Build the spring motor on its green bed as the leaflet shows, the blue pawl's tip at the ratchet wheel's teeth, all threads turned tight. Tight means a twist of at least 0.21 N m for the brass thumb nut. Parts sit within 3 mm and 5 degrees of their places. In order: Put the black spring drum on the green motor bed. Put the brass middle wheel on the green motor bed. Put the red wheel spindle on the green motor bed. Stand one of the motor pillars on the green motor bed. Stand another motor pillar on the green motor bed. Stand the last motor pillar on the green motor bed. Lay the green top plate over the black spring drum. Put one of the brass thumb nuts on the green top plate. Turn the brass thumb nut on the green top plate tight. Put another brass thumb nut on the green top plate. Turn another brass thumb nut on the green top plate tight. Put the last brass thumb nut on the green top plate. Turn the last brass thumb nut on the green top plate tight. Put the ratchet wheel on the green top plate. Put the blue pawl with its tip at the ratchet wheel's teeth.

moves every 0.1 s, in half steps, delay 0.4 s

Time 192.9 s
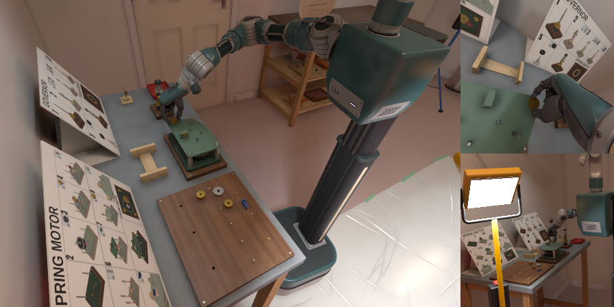C544 R457646437502600499401501485010t508530625i523563625m507545569r490542562l479540556e527589510

Rt501496500i499505500
Ri500505500
Rt495498500i505503500
Rt489501500i511499500
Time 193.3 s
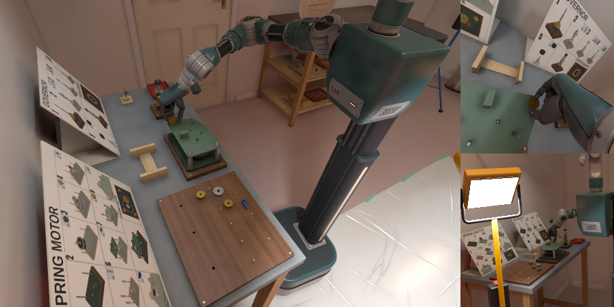C544 R457646437502600499401501485012t516527625i516564625m507545569r490542562l479540556e527589510

Rt484505500i515494500
Rt486507500i512493500
Rt495509499i505491499
Rt505512499i497489498
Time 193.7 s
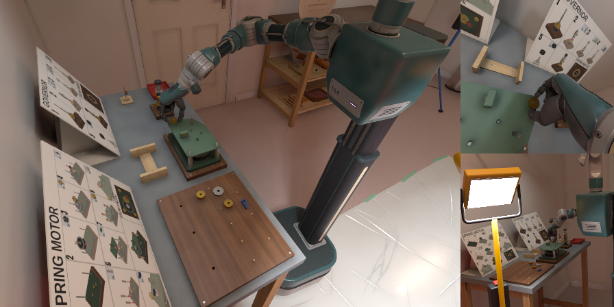C544 R457646437502600499401501485018t514524625i518569625m507545569r490542562l479540556e527589510

Rt511515498i493486496
Rt512509499
Ri493490496
Rt512508498
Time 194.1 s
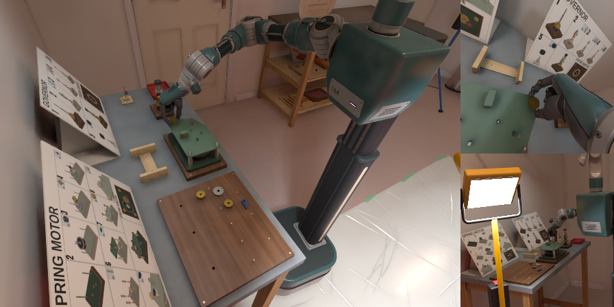C544 R457646437502600499401501485009t499530625i531562625m507545569r490542562l479540556e527589510

R504500499t512509498i493490496
Rt512510497i493489496
Rt512511496i493489495
Rt512512496i493488495
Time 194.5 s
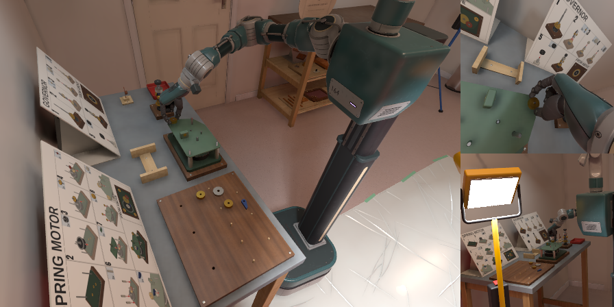C544 R457646437501600499401501485005t504533625i528560625m507545569r490542562l479540556e527589510

Ri495487495
Rt509514496
Rt503500500i497500500
Rt502497499i498503500
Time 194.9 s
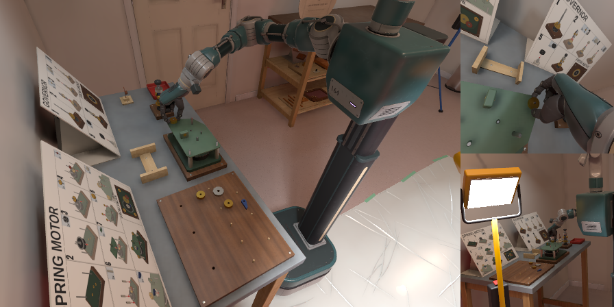C544 R457646437501600499401501485010t509529625i522564625m507545569r490542562l479540556e527589510

Rt501495499i499505500
Rt498497500i502503500
Rt491499500i508501500
Rt486504500i514496500
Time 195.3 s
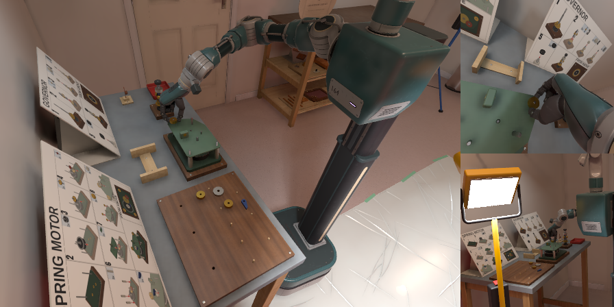C544 R457646437501600499401501485013t515527625i516566625m507545569r490542562l479540556e527589510

Rt485507500i514493500
Rt491508500i508492500
Rt501511499i500490498
Rt509514499i494487497
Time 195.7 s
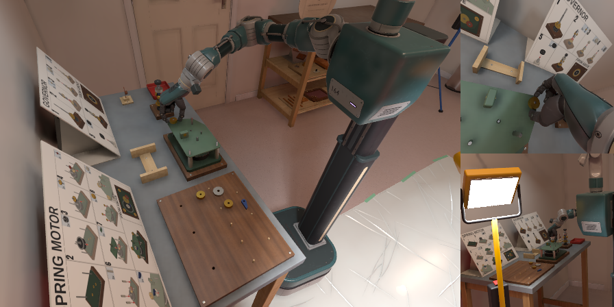C544 R457646437502600499401501485018t511524624i520569625m507545569r490542562l479540556e527589510

Rt511514498i492486495
Rt511508499i493489496
Rt512508499
Rt512507498i494489496
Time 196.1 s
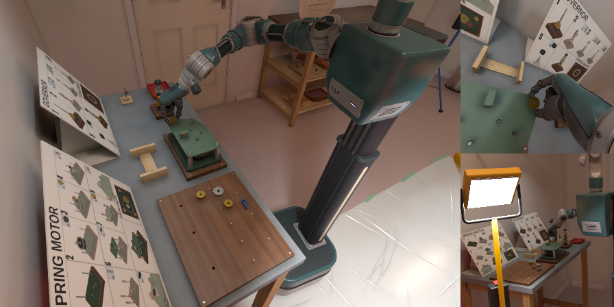C544 R457646437502600499401501485006t500532624i531561625m507545569r490542562l479540556e527589510

Rt512509497i493489495
Rt513510497i493488495
Ri493488495
Rt512512496i495487495
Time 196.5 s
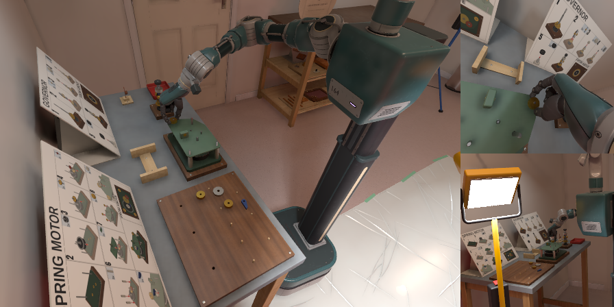C544 R457646437501600499401501485004t503534624i528561625m507545569r490542562l479540556e527589510

Rt511513496i496486496
hold
R503498497t504498500i498501500
Rt501495500i499504500
